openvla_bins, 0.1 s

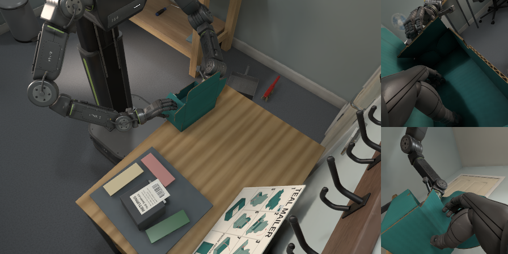R -83 -70 1213, 76 16 63, 52 -74 -43, 50, tips 13 9 105, 18 73 105, 3 70 105, -10 70 102, -23 73 92. L 23 -89 1314, -7 56 82, 60 -64 48, 71, tips 13 1 105, 17 -82 105, 3 -83 104, -11 -84 102, -24 -84 88. Base. Camera 1868, 7 -56 -83

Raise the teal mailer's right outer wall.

130 129 131 117 121 134 167 128 128 128 128 127 128 128 128 128 128 128 128 128 128 128 128 128 128 128 128 128 229 128 128 128 128 128 128 128 128 128 128 128 128 128 128 128 128 128 128
